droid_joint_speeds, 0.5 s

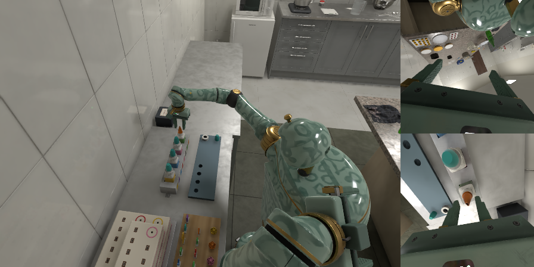R joints 111 74 -92 77 -130 120 -106, 491 -543 984, 0 0 -100, 93 -37 0, 36. L joints 118 5 8 83 -132 -144 32, 183 264 1436, -84 -25 -48, -5 -84 54, 110. Torso joints 257. Base. Camera 483 421 1846, -8 -72 -69, -99 11 0

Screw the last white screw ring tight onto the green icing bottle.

[0.14, 0.46, -0.04, 0.48, -0.10, 0.14, -0.35, 0.49, 0.00, 0.00, 0.00, 0.00, 0.01, -0.01, 0.00, 0.00, 0.000, 0.000, 0.000, 0.000]
